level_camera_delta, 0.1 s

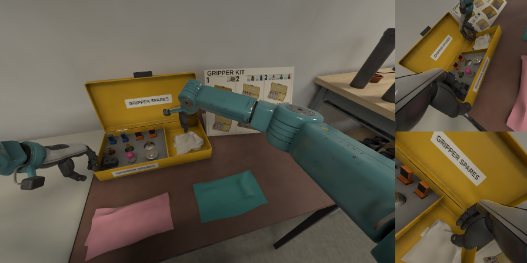R -56 421 507, 1 100 -7, -25 7 97, 22, tips 15 28 124, 21 65 125, 4 66 125. L -328 388 259, 1 100 0, -25 0 -97, 20, tips 15 -29 124, 21 -65 126, 4 -64 125. Base. Head -14 41. Camera 500, 0 66 75, 100 0 0

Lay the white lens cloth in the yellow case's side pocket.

R508476488503496501501t500500500i500500500m500500500 L500500500500500500501t500501500i500500500m500500501 B500500500 E499500
